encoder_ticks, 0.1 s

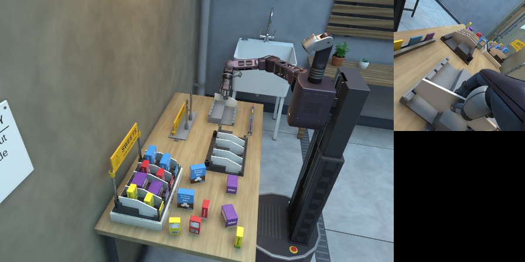R joints 73 67 -81 74 126 -78 -90, 463 -324 85, 0 6 -100, 1 100 6, 0, tips 12 34 104, 19 45 105, 3 45 105, -8 33 52, -16 30 50. Torso joints 676. Base. Camera 354 1283 965, 14 -80 -58, -98 -20 4
2876,2806,1129,2892,3485,1156,1029,0,12,34,104,19,45,105,3,45,105,-8,33,52,-16,30,50,676,0,0,2048

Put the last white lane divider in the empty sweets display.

2952,2824,1085,2947,3500,1153,1083,0,16,55,94,17,34,100,4,35,99,-8,33,52,-15,30,50,676,0,0,2048
